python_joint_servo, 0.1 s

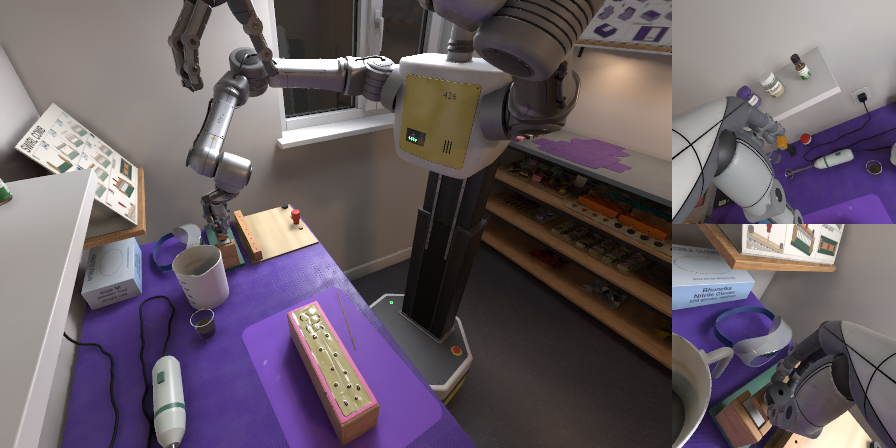R joints 87 54 -102 83 -108 86 -49, 650 -327 147, 0 1 -100, 17 -99 -1, 19, tips 16 32 134, 26 68 135, 6 66 135, -11 45 62. L joints 111 38 -63 88 79 -98 72, 676 -5 606, 0 0 -100, -100 0 0, 104, tips 9 10 133, 25 -112 135, 6 -113 135, -11 -113 131. Torso joints 882. Base. Camera 893 461 687, -54 -61 -58, -74 67 -1
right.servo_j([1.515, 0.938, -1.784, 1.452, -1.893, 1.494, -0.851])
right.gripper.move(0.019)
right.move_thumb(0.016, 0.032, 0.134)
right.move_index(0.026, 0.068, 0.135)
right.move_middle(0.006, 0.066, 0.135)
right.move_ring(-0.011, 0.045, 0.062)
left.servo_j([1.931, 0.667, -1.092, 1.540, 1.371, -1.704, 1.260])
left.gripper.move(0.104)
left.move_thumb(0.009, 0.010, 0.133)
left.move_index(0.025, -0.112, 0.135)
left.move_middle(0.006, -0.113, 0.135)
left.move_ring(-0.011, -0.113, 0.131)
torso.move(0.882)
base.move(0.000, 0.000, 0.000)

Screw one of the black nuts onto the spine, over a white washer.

right.servo_j([1.468, 0.842, -1.734, 1.207, -1.705, 1.683, -0.601])
right.gripper.move(0.004)
right.move_thumb(0.017, 0.047, 0.129)
right.move_index(0.025, 0.059, 0.133)
right.move_middle(0.006, 0.061, 0.133)
right.move_ring(-0.011, 0.046, 0.060)
